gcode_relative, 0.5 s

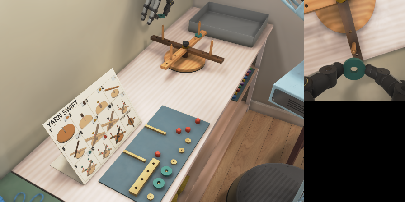R 965 -7 240, 0 -1 -100, 10 99 -1, 34, tips 0 -31 175, 30 103 173, 0 27 177, -30 96 176. Base. Camera -171 1125 1006, 55 -52 -65, -69 -73 -1

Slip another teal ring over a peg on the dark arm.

G91 G1 X-11.0 Y-0.2 Z-25.5 A1.1 B0.1 C0.0 S19.7
